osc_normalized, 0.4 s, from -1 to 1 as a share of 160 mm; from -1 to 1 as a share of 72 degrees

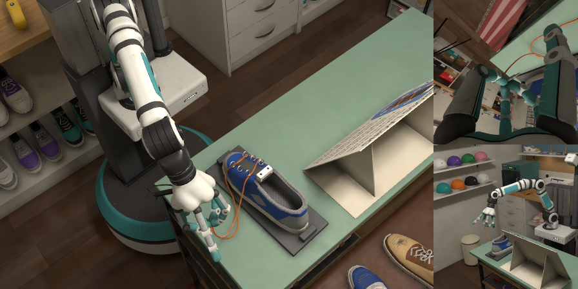R 678 -185 150, 45 1 -89, 17 98 10, 2, tips 0 -8 134, 94 -30 143, 7 8 134, -6 7 134, -99 -32 141. Base. Camera 1087 -420 1114, -48 33 -81, 66 75 -8

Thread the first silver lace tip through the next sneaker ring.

[-0.149, 0.004, -0.088, -0.054, 0.082, 0.123, 1.00, 0.000, 0.000, 0.000, 0.000, 0.000, 0.000, 0.000, 0.000, 0.000, 0.000, 0.000, 0.000, 0.000, 0.000, 0.000, 0.000, 0.000, 0.000]
